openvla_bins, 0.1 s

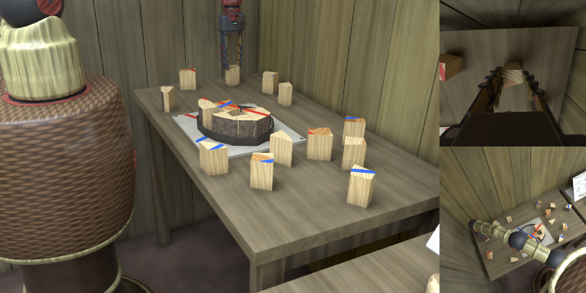R 48 -320 1566, 2 89 45, 92 -20 35, 43. Base. Camera 497, -1 -90 -44

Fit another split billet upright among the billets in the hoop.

128 119 119 128 130 129 74 128 128 128
